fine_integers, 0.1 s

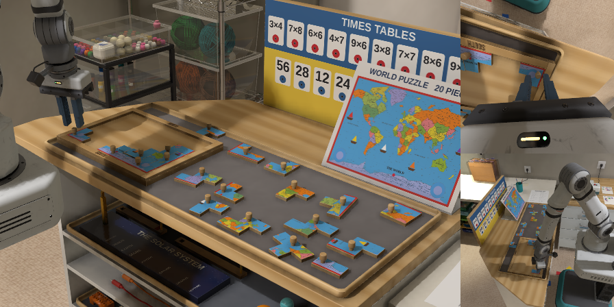R 388 219 60, 11 3 -99, -41 91 -2, 22. Base. Camera -355 -1034 667, 63 64 -44, 71 -71 0
38824,21912,6026,-6380,29570,115,2236,0,0,0

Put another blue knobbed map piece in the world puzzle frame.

38911,19598,7307,-5622,29798,-4,2236,1,0,1
